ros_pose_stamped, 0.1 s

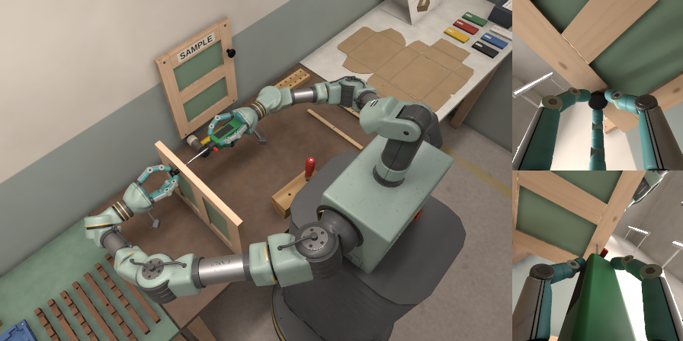R 521 83 271, 6 100 -1, 6 0 100, 42, tips 0 -28 146, 26 15 145, -26 15 146. L 532 268 268, -9 -100 -1, 20 -1 -98, 25, tips 0 21 146, 17 -10 146, -18 -11 146. Base. Camera -81 518 1233, 38 -38 -84, -74 -68 -3
right_pose: {position: {x: 0.5206, y: 0.0830, z: 0.2705}, orientation: {x: -0.045, y: -0.708, z: -0.705, w: 0.001}}
right_gripper: {position: 0.0424}
right_thumb: {thumb_x: 0.0000, thumb_y: -0.0280, thumb_z: 0.1455}
right_index: {index_x: 0.0256, index_y: 0.0149, index_z: 0.1454}
right_middle: {middle_x: -0.0258, middle_y: 0.0153, middle_z: 0.1458}
left_pose: {position: {x: 0.5316, y: 0.2675, z: 0.2683}, orientation: {x: 0.101, y: 0.702, z: -0.704, w: 0.039}}
left_gripper: {position: 0.0254}
left_thumb: {thumb_x: 0.0000, thumb_y: 0.0208, thumb_z: 0.1460}
left_index: {index_x: 0.0175, index_y: -0.0103, index_z: 0.1456}
left_middle: {middle_x: -0.0181, middle_y: -0.0107, middle_z: 0.1457}
base: {forward: 0.0000, left: 0.0000, turn_left: 0.000}

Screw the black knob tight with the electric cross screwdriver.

right_pose: {position: {x: 0.5213, y: 0.0881, z: 0.2709}, orientation: {x: -0.046, y: -0.708, z: -0.704, w: -0.001}}
right_gripper: {position: 0.0273}
right_thumb: {thumb_x: -0.0010, thumb_y: -0.0118, thumb_z: 0.1394}
right_index: {index_x: -0.0045, index_y: 0.0053, index_z: 0.1299}
right_middle: {middle_x: 0.0050, middle_y: 0.0033, middle_z: 0.1299}
left_pose: {position: {x: 0.5314, y: 0.2619, z: 0.2697}, orientation: {x: 0.102, y: 0.700, z: -0.705, w: 0.038}}
left_gripper: {position: 0.0106}
left_thumb: {thumb_x: -0.0010, thumb_y: 0.0028, thumb_z: 0.1375}
left_index: {index_x: -0.0020, index_y: 0.0012, index_z: 0.1345}
left_middle: {middle_x: 0.0024, middle_y: 0.0034, middle_z: 0.1337}
base: {forward: 0.0000, left: -0.0001, turn_left: 0.000}
